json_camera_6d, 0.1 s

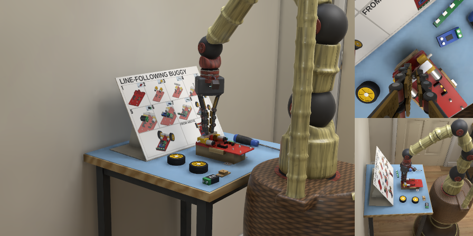R 108 34 1711, -1 97 23, 98 -4 21, 8. Camera 534, 1 -97 -24
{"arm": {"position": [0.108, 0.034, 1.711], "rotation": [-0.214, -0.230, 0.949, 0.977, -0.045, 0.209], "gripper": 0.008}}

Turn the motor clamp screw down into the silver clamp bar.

{"arm": {"position": [0.111, 0.034, 1.711], "rotation": [0.305, -0.226, 0.925, 0.952, 0.077, -0.295], "gripper": 0.005}}
